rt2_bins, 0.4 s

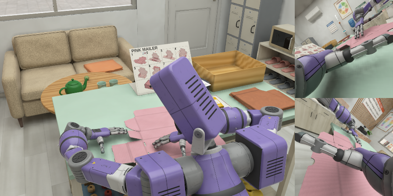R 437 -50 808, 9 11 -99, 58 80 14, 96, tips 122 1 31, 27 136 105, 5 149 106, -20 138 105. L 627 203 786, -1 -40 -92, -13 91 -40, 96, tips 122 -1 31, 29 -144 96, 4 -151 105, -17 -143 100. Base. Camera -485 450 1679, 81 -32 -48, -37 -93 -1

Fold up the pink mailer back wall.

0 123 64 143 129 126 130 0 128 128 128 127 135 123 126 131 126 130 132 124 98 154 149 152 121 133 0 128 128 128 128 131 133 128 128 128 128 128 128 128 128 128
